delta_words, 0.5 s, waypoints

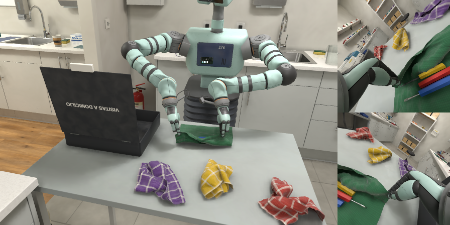R 46 536 931, 27 96 -4, -12 0 -99, 0, tips 10 35 105, 14 42 105, 5 38 53. L 233 550 947, 2 100 -8, -22 8 97, 0, tips 12 -35 106, 14 -45 106, 5 -37 53. Base. Camera 598, 0 43 90, 100 -1 0

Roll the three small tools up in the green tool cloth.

R right 4 up 9 away 14 tipnear 2 ccw 2 tipleft 12 open 1t504516494i502485493m500500500 L right 21 up 18 near 8 cw 11t502481493i503519492m500500500 B500500500
